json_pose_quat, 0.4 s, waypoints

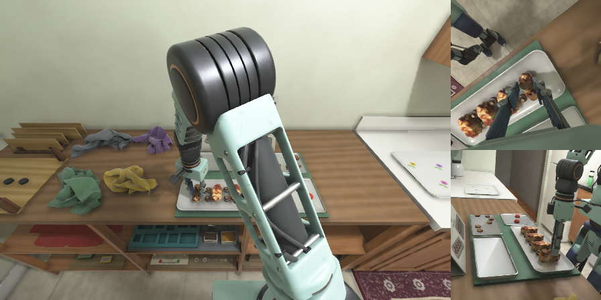R 411 254 954, 0 1 -100, 34 94 1, 36. Base. Camera 3 135 1569, 73 0 -68, 1 -100 0
{"arm": {"position": [0.411, 0.254, 0.954], "rotation": [0.000, -0.172, -0.985, -0.003], "gripper": 0.036}, "base": [0.000, 0.000, 0.000]}

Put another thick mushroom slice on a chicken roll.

{"arm": {"position": [0.432, 0.231, 0.986], "rotation": [0.000, -0.159, -0.987, -0.003]}}
